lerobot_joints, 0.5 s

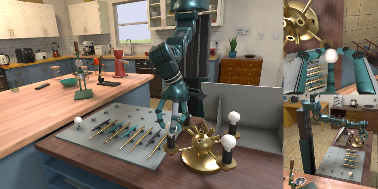R joints -9 70 27 25 -111 48, 672 132 174, 26 -2 -97, 79 -56 22, 38, tips 0 -26 153, 24 14 153, -24 14 153. Torso joints 743. Base. Camera 1201 335 481, -82 -48 -31, -49 87 -6
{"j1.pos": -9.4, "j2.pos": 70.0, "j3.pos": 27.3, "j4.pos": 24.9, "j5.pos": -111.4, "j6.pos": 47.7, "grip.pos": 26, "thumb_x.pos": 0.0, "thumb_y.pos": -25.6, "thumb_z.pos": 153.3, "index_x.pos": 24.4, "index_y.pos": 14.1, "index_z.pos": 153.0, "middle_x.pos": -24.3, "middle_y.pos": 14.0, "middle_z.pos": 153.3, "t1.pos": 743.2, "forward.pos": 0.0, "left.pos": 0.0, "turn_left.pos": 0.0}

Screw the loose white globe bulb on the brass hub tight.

{"j1.pos": -10.1, "j2.pos": 64.8, "j3.pos": 38.9, "j4.pos": 28.7, "j5.pos": -106.1, "j6.pos": 73.4, "grip.pos": 14, "thumb_x.pos": 0.0, "thumb_y.pos": -13.5, "thumb_z.pos": 147.6, "index_x.pos": 10.1, "index_y.pos": 5.9, "index_z.pos": 145.5, "middle_x.pos": -9.1, "middle_y.pos": 4.9, "middle_z.pos": 145.7, "t1.pos": 743.2, "forward.pos": 0.0, "left.pos": 0.0, "turn_left.pos": 0.0}
